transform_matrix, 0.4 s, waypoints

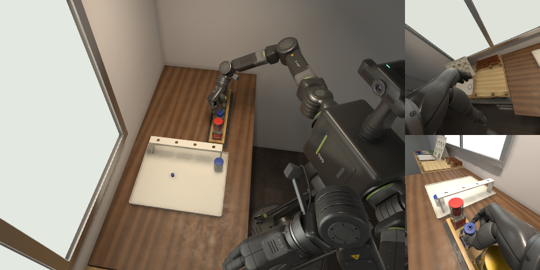R 268 -543 125, -11 50 -86, 98 22 1, 18, tips 16 24 125, 15 69 125, 6 45 63, -10 43 56, -22 42 51. L 478 234 560, 0 0 -100, -100 0 0, 96, tips 15 12 123, 21 -106 124, 4 -106 125, -13 -107 122, -28 -104 102. Base. Camera 618 339 1154, -17 -59 -79, -96 28 0
right matrix: -0.192 0.976 -0.105 0.268 0.836 0.219 0.503 -0.543 0.514 0.009 -0.858 0.125; gripper: 0.018; thumb: 0.016 0.024 0.125; index: 0.015 0.069 0.125; middle: 0.006 0.045 0.063; ring: -0.010 0.043 0.056; little: -0.022 0.042 0.051
left matrix: 0.000 -1.000 -0.003 0.478 -1.000 0.000 0.004 0.234 -0.004 0.003 -1.000 0.560; gripper: 0.096; thumb: 0.015 0.012 0.123; index: 0.021 -0.106 0.124; middle: 0.004 -0.106 0.125; ring: -0.013 -0.107 0.122; little: -0.028 -0.104 0.102
base: 0.000 0.000 0.000

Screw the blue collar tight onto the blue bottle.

right matrix: -0.192 0.976 -0.105 0.269 0.836 0.218 0.503 -0.543 0.514 0.009 -0.858 0.139; gripper: 0.025; thumb: 0.015 0.018 0.125; index: 0.015 0.074 0.125; middle: 0.006 0.044 0.069; ring: -0.010 0.040 0.061; little: -0.021 0.040 0.055
